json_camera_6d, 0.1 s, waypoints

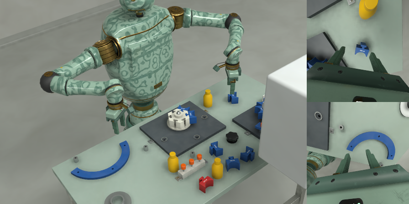R -150 114 1710, 8 80 59, -42 57 -71, 48. L 401 -76 1985, 7 81 59, -1 -59 81, 75. Base. Camera 1244, -8 -80 -59
{"right": {"position": [-0.150, 0.114, 1.710], "rotation": [0.905, 0.192, -0.379, -0.417, 0.567, -0.710], "gripper": 0.048}, "left": {"position": [0.401, -0.076, 1.985], "rotation": [-0.998, 0.061, 0.033, -0.010, -0.590, 0.807], "gripper": 0.075}, "base": [0.000, 0.000, 0.000]}

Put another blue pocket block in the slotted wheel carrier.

{"right": {"position": [-0.151, 0.114, 1.710], "rotation": [0.905, 0.192, -0.379, -0.417, 0.567, -0.710], "gripper": 0.048}, "left": {"position": [0.428, -0.057, 2.020], "rotation": [-0.997, 0.066, 0.043, -0.005, -0.593, 0.805], "gripper": 0.075}, "base": [0.000, -0.001, 0.000]}
